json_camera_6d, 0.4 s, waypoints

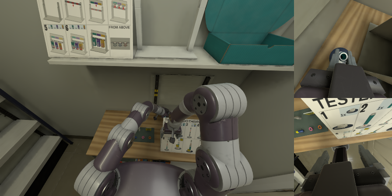R 151 255 661, 0 71 70, 100 4 -4, 94. L 220 168 921, 72 38 58, 19 69 -69, 25. Base. Camera 1739, 0 -71 -70
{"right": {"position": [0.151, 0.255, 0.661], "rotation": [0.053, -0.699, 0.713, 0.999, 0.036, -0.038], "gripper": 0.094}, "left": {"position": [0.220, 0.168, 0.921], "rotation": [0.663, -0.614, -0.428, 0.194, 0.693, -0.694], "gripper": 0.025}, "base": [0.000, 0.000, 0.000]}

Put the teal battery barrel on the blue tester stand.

{"right": {"position": [0.152, 0.255, 0.661], "rotation": [0.053, -0.699, 0.713, 0.999, 0.036, -0.039], "gripper": 0.094}, "left": {"position": [0.227, 0.170, 0.923], "rotation": [0.728, -0.575, -0.373, 0.191, 0.693, -0.695], "gripper": 0.000}, "base": [0.000, 0.000, 0.000]}
